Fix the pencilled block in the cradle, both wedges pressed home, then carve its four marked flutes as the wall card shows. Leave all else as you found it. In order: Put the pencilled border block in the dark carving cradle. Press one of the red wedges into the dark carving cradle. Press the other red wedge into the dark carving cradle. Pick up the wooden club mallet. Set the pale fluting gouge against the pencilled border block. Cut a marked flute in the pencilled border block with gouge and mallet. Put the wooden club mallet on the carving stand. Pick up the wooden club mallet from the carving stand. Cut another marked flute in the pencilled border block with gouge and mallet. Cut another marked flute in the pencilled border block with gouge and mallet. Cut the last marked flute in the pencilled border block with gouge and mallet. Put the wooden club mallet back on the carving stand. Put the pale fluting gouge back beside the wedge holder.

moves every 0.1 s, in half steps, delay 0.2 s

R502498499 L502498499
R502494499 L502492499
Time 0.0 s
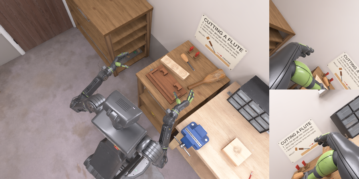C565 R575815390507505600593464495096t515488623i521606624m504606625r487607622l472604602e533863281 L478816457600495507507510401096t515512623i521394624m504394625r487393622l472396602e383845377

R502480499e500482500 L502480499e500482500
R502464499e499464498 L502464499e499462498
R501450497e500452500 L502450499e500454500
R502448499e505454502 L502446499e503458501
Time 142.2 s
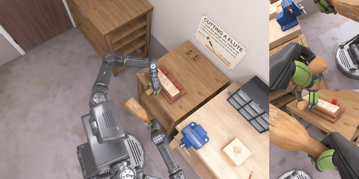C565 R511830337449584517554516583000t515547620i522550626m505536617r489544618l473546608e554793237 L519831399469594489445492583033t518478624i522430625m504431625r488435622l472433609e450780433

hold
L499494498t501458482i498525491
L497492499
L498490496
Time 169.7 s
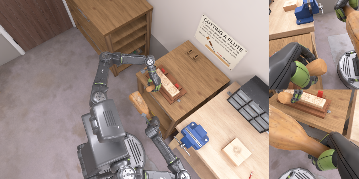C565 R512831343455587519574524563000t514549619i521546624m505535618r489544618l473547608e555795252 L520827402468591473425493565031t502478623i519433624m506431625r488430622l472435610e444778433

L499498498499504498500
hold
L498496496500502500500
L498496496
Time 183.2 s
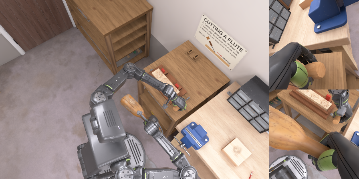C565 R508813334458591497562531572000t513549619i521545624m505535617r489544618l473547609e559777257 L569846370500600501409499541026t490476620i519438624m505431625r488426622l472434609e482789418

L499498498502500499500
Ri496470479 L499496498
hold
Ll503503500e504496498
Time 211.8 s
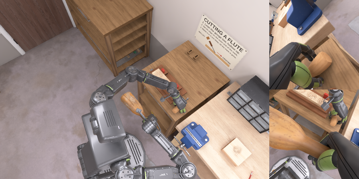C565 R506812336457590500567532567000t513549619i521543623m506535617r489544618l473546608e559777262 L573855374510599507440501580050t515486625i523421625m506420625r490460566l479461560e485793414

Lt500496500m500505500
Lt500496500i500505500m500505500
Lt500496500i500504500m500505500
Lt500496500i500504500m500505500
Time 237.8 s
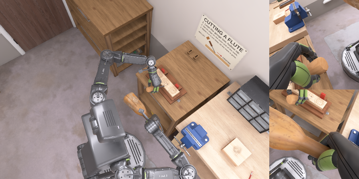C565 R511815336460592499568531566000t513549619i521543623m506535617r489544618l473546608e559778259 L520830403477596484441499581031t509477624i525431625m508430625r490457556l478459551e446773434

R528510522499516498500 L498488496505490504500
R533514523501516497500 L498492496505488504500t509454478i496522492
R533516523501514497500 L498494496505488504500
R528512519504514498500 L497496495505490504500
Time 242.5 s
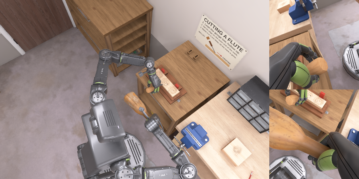C565 R511813337460591497569532564000t513549619i521542622m506535617r489544618l473546608e559776260 L520829401474596487430490571031t507476623i525432625m506429625r490457556l478459551e444772434

hold
hold
L501492493
L502490487
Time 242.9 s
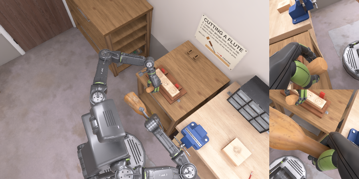C565 R511813337460591497569532565000t513549619i521542622m506535617r489544618l473546608e559776260 L520830402474596487430490571031t507476624i522431625m505430625r490457556l478459551e444772434

L502494487t511449474
L501500493
hold
L499500498
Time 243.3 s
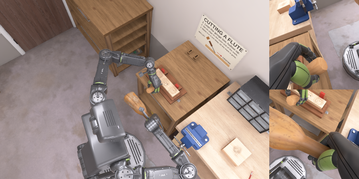C565 R511813337460591497569532565000t513549619i521542622m506535617r489544618l473546608e559776260 L520829401474596487430490571031t506476623i522431625m505429625r490457556l478459551e444772434

hold
hold
L496492497
L496490500
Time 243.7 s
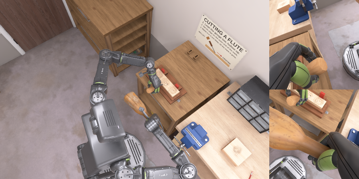C565 R511813337460591497569532564000t513549619i521542622m506535617r489544618l473546608e559776260 L520830401474596487430490571031t506476623i522431625m505429625r490457556l478459551e444772434

L494494501
L496500500
hold
hold
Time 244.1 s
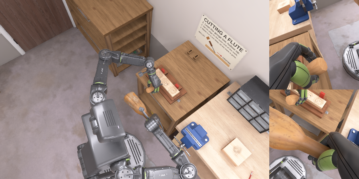C565 R511813337460591497569532565000t513549619i521542622m506535617r489544618l473546608e559776260 L519829401474596487430490571031t506476623i522431625m505429625r490457556l478459551e444772434

hold
R550530525502520495500 L498498496
R599562558497540486500
R623574577495552482500
R598556572497544486500e486510562
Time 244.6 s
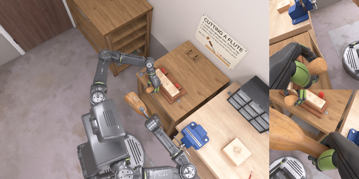C565 R515816339461592499573531561000t513549619i521542622m506535617r489544618l473546608e559777261 L519829401474596487430490571031t506476623i522431625m505429625r490457556l478459551e443772434

R509500504504506500500 L498496496
R427442432513472511500t510531482i496473479 Lt523451475i499522491
R402430410512464514500t510530483
R418446433511468512500i496470478
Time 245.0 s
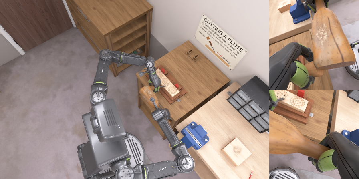C565 R531827351469595502585527545000t513548619i520541622m506535617r489544618l473549609e558780267 L520830402474596487430490571028t495474621i522434625m505429625r490457556l478459551e444773434

R452466462507482510500i496470477
R470478482507488508500
R489488492
R495492496
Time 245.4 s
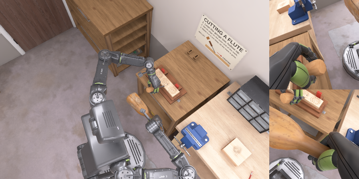C565 R514816336462593499571529564000t513549619i521542622m506535617r489544618l473546608e559778258 L519829401474596488430490571029t499475622i523433625m506429625r490457556l478459551e443772434

R498492496504500503500
Lt519451475
R498494496
L497490499501496502500
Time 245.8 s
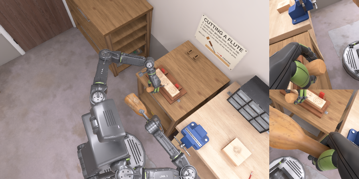C565 R512815335461592498569530566000t513549619i521542622m506535617r489544618l473546608e559777258 L520830401474596487430490571029t499475622i523433625m506429625r490457556l478459551e444772434

L497486499502492504500
L498486496502490504500
L497490495502490504500
L495492496500490504500
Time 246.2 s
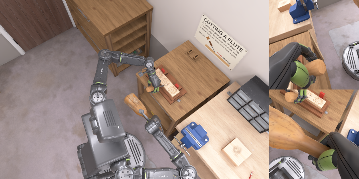C565 R512815335462592498569530566000t513549619i521542622m506535617r489544618l473546608e559777258 L519828401473595487428489569029t498474622i523433625m506428625r490457556l478459551e443772434

L495496496500490504500
L498500496
L499504498
hold
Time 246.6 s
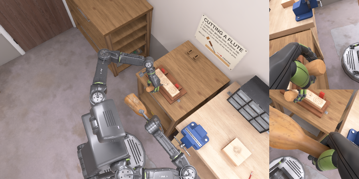C565 R512815335462592498569530566000t513549619i521542622m506535617r489544618l473546608e559777258 L519827401471594485424486563029t498474621i523433625m506428625r490457556l478459551e442771434

hold
hold
L497494499
L496490502
L496494502
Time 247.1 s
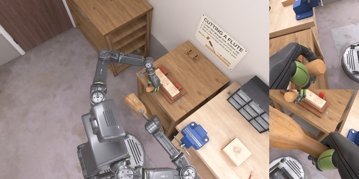C565 R512815335462592498569530566000t513549619i521542622m506535617r489544618l473546608e559777258 L519828401470594485423486562029t498474621i523433625m506428625r490457556l478459551e442772434

L496500502t519451476
L497502499
hold
hold
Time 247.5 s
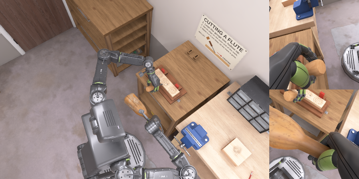C565 R512815335462592498569530566000t513549619i521542622m506535617r489544618l473546608e559777258 L518828402470594485423486563029t497474621i523433625m506428625r490457556l478459551e442772434

hold
L497498499
L496498500
L496496500
hold
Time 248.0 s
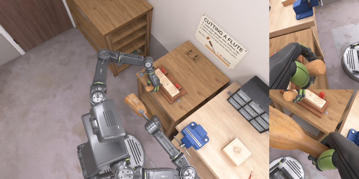C565 R512815335462592498569530566000t513549619i521542622m506535617r489544618l473546608e559777258 L518828402470594485423486563028t497474621i523434625m506428625r490457556l478459551e441772434

L499496498
hold
R505498504504504503500
R529516537497530499500
R557538572493558495500e488500579
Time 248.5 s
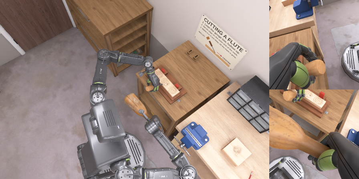C565 R512815335462592498569530566000t513549619i521542622m506535617r489544618l473546608e559777258 L518828403470594485423486563028t497474621i523434625m506428625r490457556l478459551e441772434

R588554587492564489500e484502584 Le504496498
R591550571493550488500
R507494501504506500500
R425444433513474511500i496473480m500500501 Lt530454479
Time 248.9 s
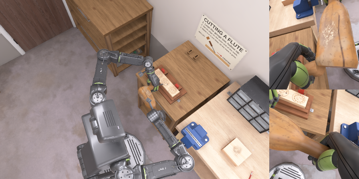C565 R525825350468595502588530536000t513549619i520541621m506535617r489544618l472548609e557778271 L518828404471595486423486562026t492473620i523435624m506428626r490457556l478459551e441772434

R397428419514464513500i496472479
R410442439513468511500
R447464465509480509500i496469477
R470478482507488508500i496470477
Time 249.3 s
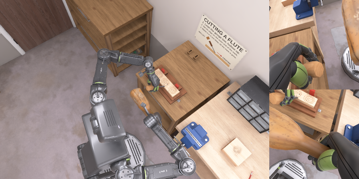C565 R513816340462593502579531553000t513549619i521542622m506535618r489544618l473546608e558777266 L518828402471594486423486563024t489472619i523437624m506429626r490457556l478459551e441771434

R489486492
R497492495505498504500
R499494494
Lt527454478
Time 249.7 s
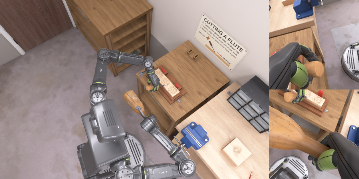C565 R507813337459591500573533560000t513549619i520542622m506535618r489544618l473546608e558777265 L518828403470594485423486562025t490472619i523437624m506429626r490457556l478459551e441771434

hold
hold
L506494503t525459484i498516494m499524490l500499500
R499494498 L513490507t524463487i498514495m499522491
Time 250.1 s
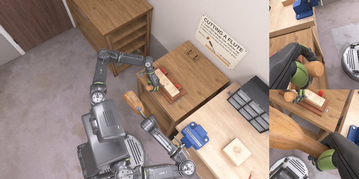C565 R507813337459591500573533560000t513549619i520542622m506535618r489544618l473546608e558777265 L518828403471594485423486563025t490472619i523437624m506428626r490457556l478459551e441771434

L519490510500502500500t523466490i498512496m499521492
L524492514500504500500t521468491i498511496m499520492
L524494514502508499500t519469491m499519493
L523496513502510499500t516470491i497512496m499518493
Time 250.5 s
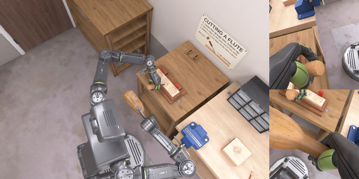C565 R507813337459591500573533560000t513549619i520542622m506535618r489544618l473546608e558777265 L521827405470594485424486563027t493473620i524435624m507428626r490457556l478458551e444771434

L513496507502512499500t514471492m498517494
L504496498500514500500t513472492i497512496
L498496496500514500500
L498496496502514499500t512472493i498511497m499516494
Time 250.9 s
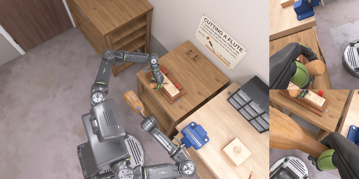C565 R507813337459591500573533560000t513549619i520542622m506535618r489544618l473546608e558777265 L525827408469594488429486569028t495474621i524434624m507428626r490457556l478458551e450772434

L498498496502512499500
L500498496500510500500t511473493
hold
hold
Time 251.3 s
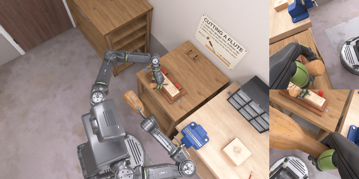C565 R507813337459591500573533560000t513549619i520542622m506535618r489544618l473546608e558777265 L525827408469595491436486575028t494474621i524434625m507428626r490457556l478458551e452772433

L498496496502502499500t510474493
hold
L499496498500500500500t510476494i499509497m499515495
L499498498t512480496i499506498m499513495
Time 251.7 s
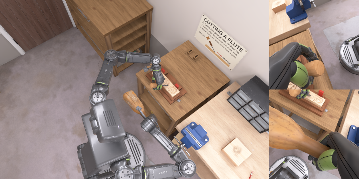C565 R507813337459591500573533560000t513549619i520542622m506535618r489544618l473546608e558777265 L525827408468594492438485577027t492473620i524435624m507428626r490457556l478458551e453772433

Lt513483498i499505499m499512496
L498498496t514484498i499504499m499511496
L498498496t513485499i499504499m499511497
L498500496m499510497
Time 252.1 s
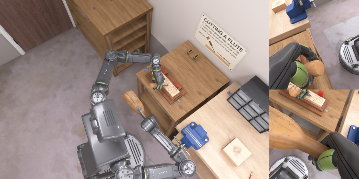C565 R507813337459591500573533560000t513549619i520542622m506535618r489544618l473546608e558777265 L525827408468594492438486577028t494473620i524434625m508427626r490457556l478458551e453773433

Lt510485498m499509497
hold
L499498498i499506499
Li499506499m500508498
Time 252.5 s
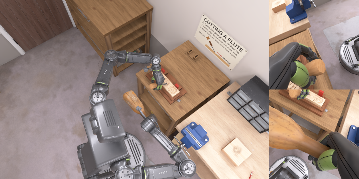C565 R507813337459591500573533560000t513549619i520542622m506535618r489544618l473546608e558777265 L525828408468594492438486577031t499475622i525432625m507427626r490457556l478458551e453773433

hold
Lt507485497
hold
hold
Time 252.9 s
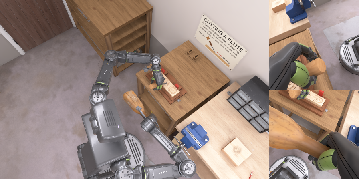C565 R507813337459591500573533560000t513549619i520542622m506535618r489544618l473546608e558777265 L525828408468594492438486577031t500475622i525431625m508427627r490457556l478458551e453773433

L498496496500502500500
L498496496500504500500
L498496496502504499500
L498496496502504499500
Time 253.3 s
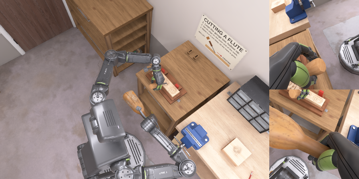C565 R507813337459591500573533560000t513549619i520542622m506535618r489544618l473546608e558777265 L525828408468594492438486577031t501475622i525431625m508427627r490457556l478458551e453773433

L498496496500506500500
L500496496500506500500
L500498496500504500500
L498498496500504500500
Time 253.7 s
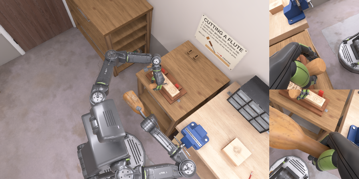C565 R507813337459591500573533560000t513549619i520542622m506535618r489544618l473546608e558777265 L525828408468594493441486580031t501475622i525431625m508427627r490457556l478458551e454773433

hold
hold
Lt505481496i498509498m499511497
Lt503469489i497515495m498517494r500500501l501501501
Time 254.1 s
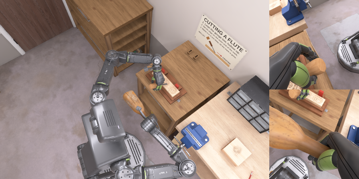C565 R507813337459591500573533560000t513549619i520542622m506535618r489544618l473546608e558777265 L525828408468594494443486581031t501475622i525431625m508427627r490457556l478458551e455773433

L501496497t505463485i497519494m498520492
Lt508462486i497519494m498522492
Lt512465488m498523491r500500499l500500499
Lt516468490i497513495m497524491
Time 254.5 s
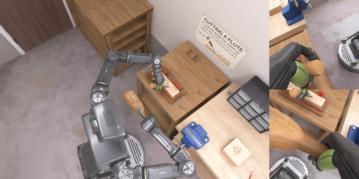C565 R507813337459591500573533560000t513549619i520542622m506535618r489544618l473546608e558777265 L525828408468594494443486581024t490470618i525435624m509427626r490457557l478459552e455773433

Lt519470491i498511496
hold
L498494496t522470492
L498490496
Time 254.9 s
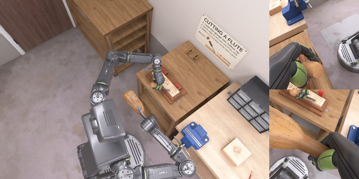C565 R507813337459591500573533560000t513549619i520542622m506535618r489544618l473546608e558777265 L525828408468594494443486581019t485468616i525439624m510428626r490457556l478459551e455773433

L498486496
L498484496t523470492
L498484496
L499484498
